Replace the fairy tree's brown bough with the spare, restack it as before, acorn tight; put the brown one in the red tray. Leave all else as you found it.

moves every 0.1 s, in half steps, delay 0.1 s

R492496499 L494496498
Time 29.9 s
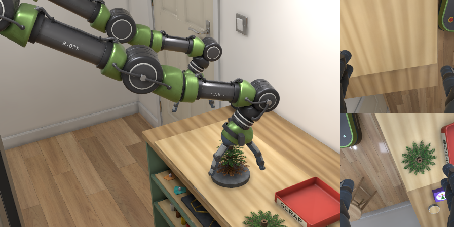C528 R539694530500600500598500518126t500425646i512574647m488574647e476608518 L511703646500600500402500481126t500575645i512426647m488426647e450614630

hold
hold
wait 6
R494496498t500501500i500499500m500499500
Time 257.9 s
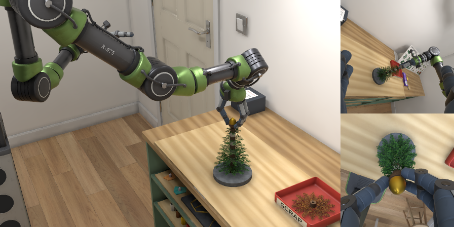C528 R543692593501600499569499427017t500481645i512514646m488517647e480628538 L455643661596522485508423437126t500575645i512426647m488426647e376652597

R496498499503634499500i500495498m500492497
R496498499503634499500t500508497
R496498499501636498500
R496498499501636498500
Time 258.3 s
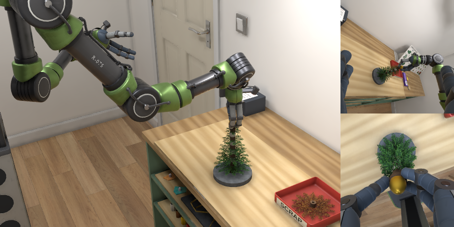C528 R543692592499600498483498402017t500481645i512514646m488517646e468638532 L455643661596522485508423437126t500575645i512426647m488426647e376652597

R497496501503626499500
R497496501503588497500
Rt500506498i500497499m500494498
R497496501501516498500t500502500i500499500m500498500
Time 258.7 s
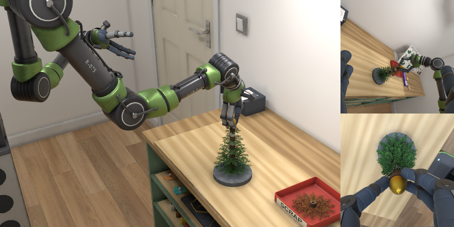C528 R543692592499600499439499421017t500481645i512514646m488517646e461642531 L455643661596522485508423437126t500575645i512426647m488426647e376652597

R497496501501496498500t500499500i500501500m500501500
R497498501500456500500t500498500i500502500m500502500
R496498501500412500500t500497500i500503500m500503500
R498498499500380500500m500502500
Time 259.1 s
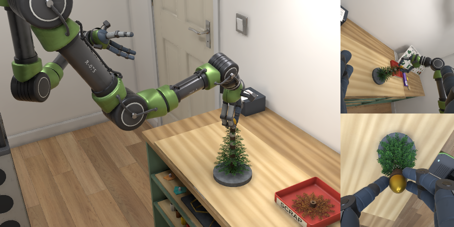C528 R543692592499600498458498409022t500479645i512517647m488519647e463641531 L455643661596522485508423437126t500575645i512426647m488426647e376652597

R500498500502368501500
R500498500502366501500t500501499i500500499
R500496500502366501500i500499499
R498496499502366501500t500501500i500502500m500501500
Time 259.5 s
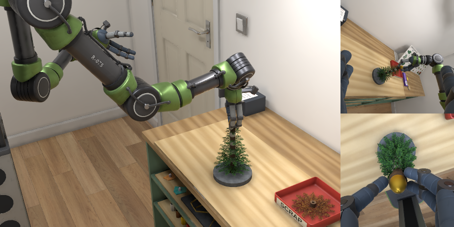C528 R543693592501600498538498407023t500479645i512518646m488520647e474634534 L455643661596522486508423437126t500575645i512426647m488426647e376652597

R498496499502366501500t500499500
R496496499501368503500
R496496499501376503500t500503501i500497501m500495500
R496496499501414503500
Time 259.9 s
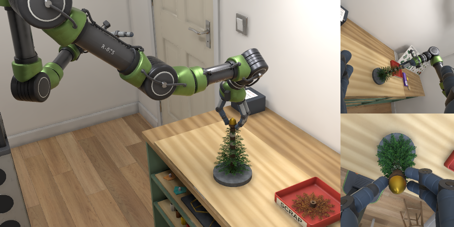C528 R543692593501600500593499464025t500478645i512520647m488521647e485621543 L455643661596522485508423437126t500575645i512426647m488426647e376652597

R496496499500456500500t500501501i500495500m500494500
Rt500498500i500494500m500497500
R497498497i500494499m500500499
Ri500497499m500500499
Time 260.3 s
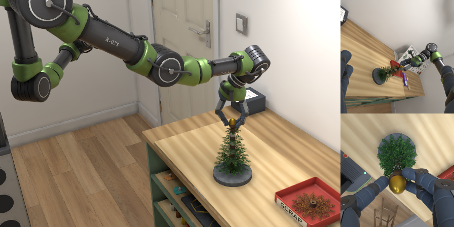C528 R543692592501600500598499482021t500478646i512514647m488517647e487617545 L455643661596522485508423437126t500575645i512426647m488426647e376652597

Rt500506499m500496499
Rt500509497i500495498m500493498
Rt500511496i500493497m500491497
R497498497500508500500t500506498i500495498m500494498
R499498497500546500500
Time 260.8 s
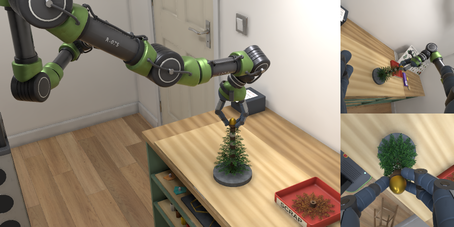C528 R543692593501600500598499481017t500481645i512514646m488516647e487618545 L455643661596522485508423437126t500575645i512426647m488426647e376652597

R499498497500590500500
R499498497500620500500
R499498497502630501500t500507498i500495498m500493498
R496498499502632501500t500508498
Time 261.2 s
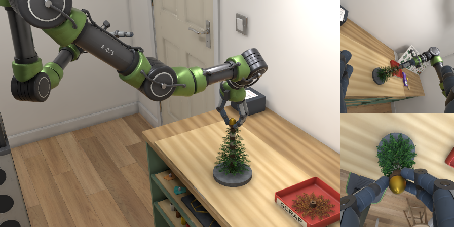C528 R543692592501600499568498427017t500481645i512514646m488516647e480628538 L455643661596522485508423437126t500575645i512426647m488426647e376652597

R496498499503634499500i500494498m500492498
R496498499501634498500
R496498499501634498500t500508497
R498498499501632498500m500492497
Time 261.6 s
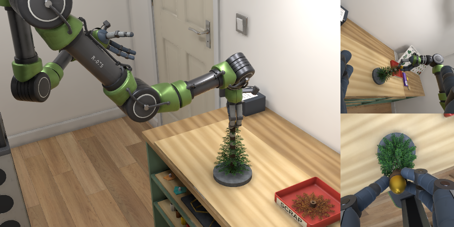C528 R543692592499600498492498400017t500481645i512514646m488516647e467638532 L455643661596522485508423437126t500575645i512426647m488426647e376652597

R497498501501624498500
R497498501503586497500
R497498501501544496500t500506498i500495498m500494498
Rt500502499i500498499m500498499
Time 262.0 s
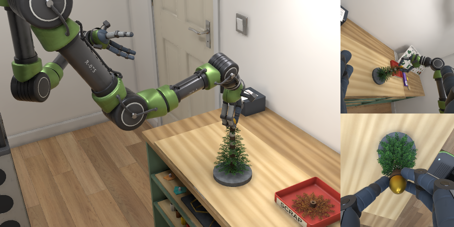C528 R543692592500600500439500421016t500481645i512514646m488516647e461642530 L455643661596522485508423437126t500575645i512426647m488426647e376652597

R498498499498496499500t500499500i500501500m500501500
R498498499498456499500t500498500i500502500m500502500
R498498499498410499500t500496500i500503500m500503500
R498498499500378500500i500503500m500503500
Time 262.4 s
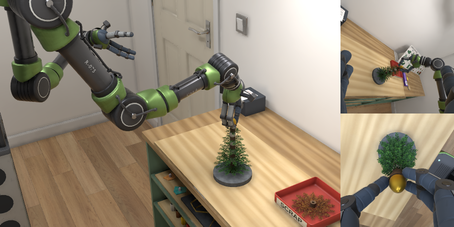C528 R543692592500600499458499409021t500479645i512517647m488518647e463641531 L455643661596522485508423437126t500575645i512426647m488426647e376652597

R500498500502368501500
R500498500502366501500t500501500
R500498500502366501500
R498498499502366501500i500502500m500502500
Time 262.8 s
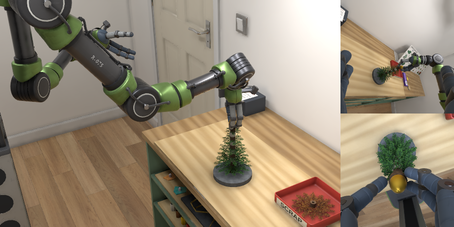C528 R543693593501600499538499407025t500478645i512519647m488520647e474634534 L455643661596522486508423437126t500575645i512426647m488426647e376652597

R498496499500368500500
R496496499500368500500t500499500
R496496499499374502500t500503501i500495500m500495500
R494496498501412503500t500504501
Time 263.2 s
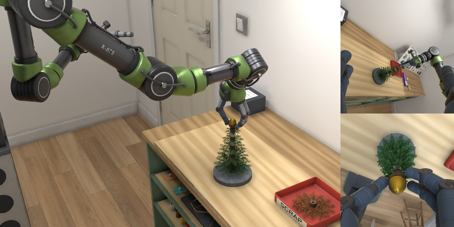C528 R543693592502600500593499464025t500478645i512520647m488521647e485621542 L455643661596522485508423437126t500575645i512426647m488426647e376652597

Rt500505500i500494500m500494500
R497498497500488500500t500500499i500494500m500494500
R499498497498506499500t500504499i500498499m500497499
R499498497498546499500t500507498i500496498m500495498
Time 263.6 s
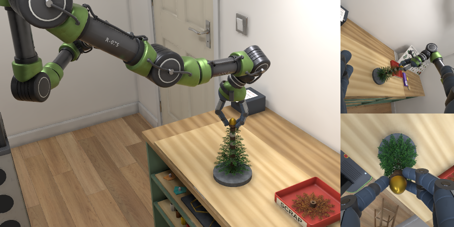C528 R543692593501600500598499481020t500479646i512515647m488517648e487617545 L455643661596522485508423437126t500575645i512426647m488426647e376652597

R499500497500590500500t500511496i500495497m500494497
R499498497500620500500t500511496i500494498m500493497
R497498497502630501500m500492497
R497498497502634501500
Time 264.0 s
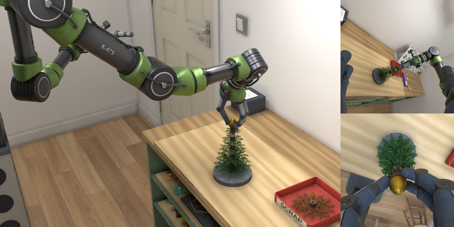C528 R543693593501600498569498427017t500482645i512515646m488518647e480628538 L455643661596522485508423437126t500575645i512426647m488426647e376652597

R497498497503634499500t500509497
R497498497503636499500i500494498m500491497
R496498499501636498500
R496498499501634498500
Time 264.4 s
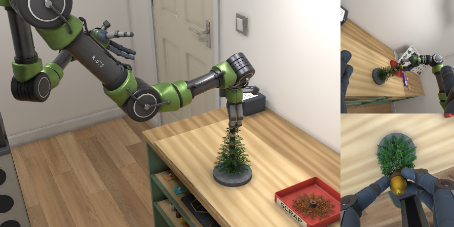C528 R543693592499600498493498400017t500482645i512515646m488517647e468638532 L455643661596522485508423437126t500575645i512426647m488426647e376652597

R496498499503626499500
R497496501503588497500
R497498501503546497500
R497498501
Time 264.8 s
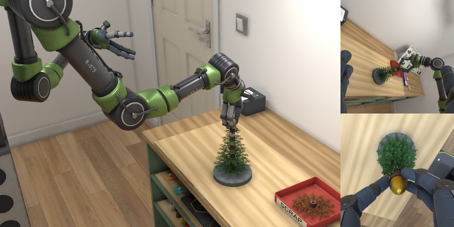C528 R543692592499600499439499421017t500482645i512515646m488517647e461642531 L455643661596522485508423437126t500575645i512426647m488426647e376652597

hold
hold
Rt500507498i500496499m500493498
R497498501500492500500t500502499i500499499m500498499
R496498501500454500500t500499500i500501500m500501500
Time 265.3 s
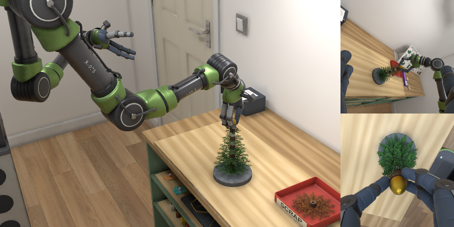C528 R543692592500600499441499420018t500481645i512516647m488518647e461642531 L455643661596522485508423437126t500575645i512426647m488426647e376652597

R496498501500412500500t500498500i500502500m500502500
R496498501500380500500t500497500i500503500m500503500
R498496499502370501500i500503500m500503500
R500496500502366501500t500498500m500503500
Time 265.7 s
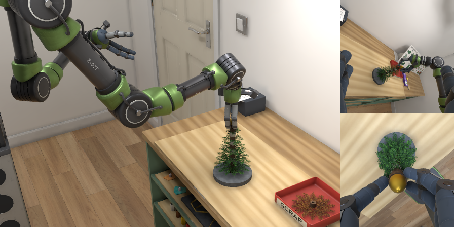C528 R543693592500600498497498400024t500478645i512519647m488520647e467638532 L455643661596522486508423437126t500575645i512426647m488426647e376652597

R500496500502366501500t500500499
R500498500502366501500t500500499i500502500m500501500
R498498499502366501500t500501500
R499496497502366501500t500500501
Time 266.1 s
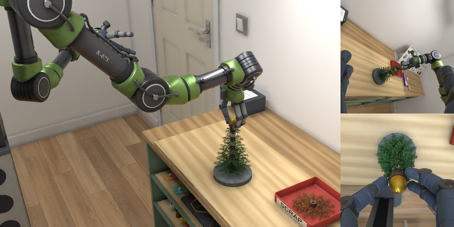C528 R543693592501600499572499430026t500478645i512521647m488522647e480628538 L455643661596522486508423437126t500575645i512426647m488426647e376652597

R496496499499374502500t500502501i500495500m500495500
R496494499499414502500t500504501m500494500
R494496498499458502500t500500499
Rt500499500i500495500m500494500
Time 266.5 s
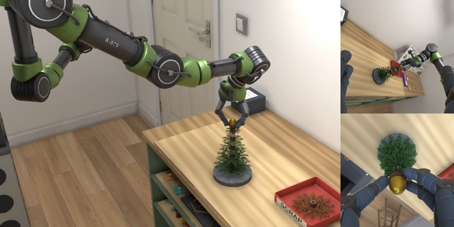C528 R543692593501600500598500482021t500479646i512516647m488518647e488617545 L455643661596522485508423437126t500575645i512426647m488426647e376652597

R497498497500506500500i500495500m500499500
R499498497500546500500t500503499i500498499m500498499
R499500497500590500500t500507498i500497498m500495498
R497500497500620500500t500510497i500495497m500493497
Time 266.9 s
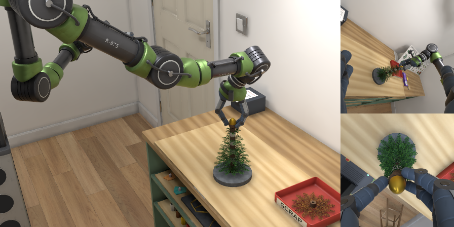C528 R543693593501600499591499459019t500479645i512514646m488517647e485621542 L455643661596522485508423437126t500575645i512426647m488426647e376652597

R496498499500630500500i500495498m500492497
R496498499503634499500
R496498499503634499500
R496498499503636499500i500495498
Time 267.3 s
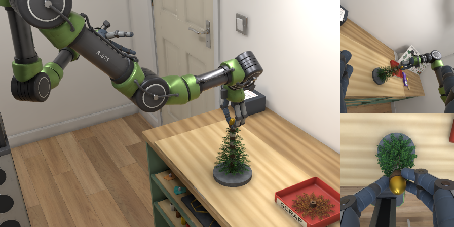C528 R543693592500600498524498403017t500481645i512514646m488517647e473634534 L455643661596522485508423437126t500575645i512426647m488426647e376652597

R496498499503634499500
R496498501503634499500
R497496501503626499500
R497496501503590497500
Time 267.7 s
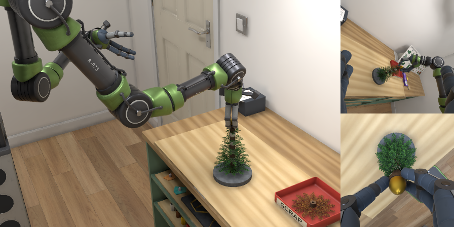C528 R543693592499600499455498411017t500481645i512514646m488517647e463641531 L455643661596522485508423437126t500575645i512426647m488426647e376652597

Rt500506498i500497499m500494498
R497498501501516498500t500502500i500499500m500498500
R497498501500496500500t500499500i500501500m500501500
R497498501500456500500t500498500i500502500m500502500
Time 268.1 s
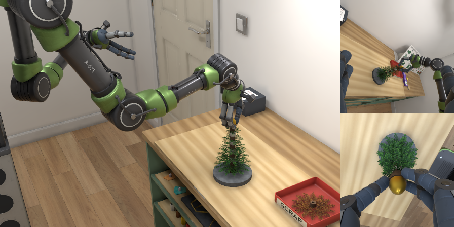C528 R543693592499600500439499421019t500480645i512515646m488518647e461642531 L455643661596522485508423437126t500575645i512426647m488426647e376652597

R497498501500412500500t500497500i500503500m500503500
R497498501500380500500
R500496500500368500500m500502500
R500496500502366501500t500501499
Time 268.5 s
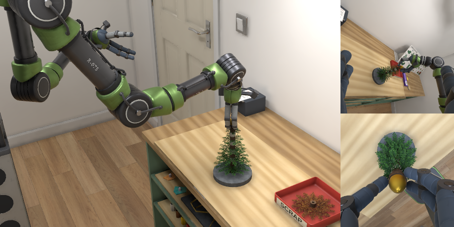C528 R543693592500600498497498400025t500478645i512518647m488520647e468638532 L455643661596522485508423437126t500575645i512426647m488426647e376652597

R500496500502366501500i500499499
R498498499502366501500t500501500i500502500m500501500
R498496499502366501500t500500501
R496496499502368501500t500499501
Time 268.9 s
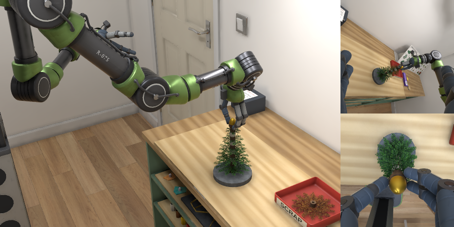C528 R543693592501600499579498438025t500478645i512519646m488521647e480628538 L455643661596522485508423437126t500575645i512426647m488426647e376652597

R496496499501374503500t500503500i500497500m500494499
R494496498501414503500t500501500i500496500
R496496499499456502500t500501500i500496500
Rt500499500i500496500m500499500
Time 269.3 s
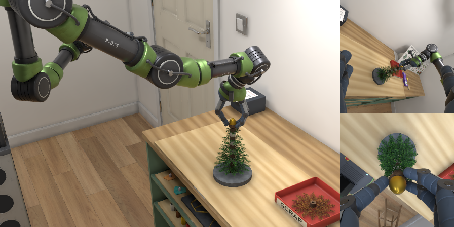C528 R543693593500600500598500481020t500479645i512516646m488517647e488617545 L455643661596522485508423437126t500575645i512426647m488426647e376652597

Ri500496500
Ri500496500
Rt500503499i500499499m500498499
Rt500506498i500497498m500495498
Rt500504499i500498499m500497499
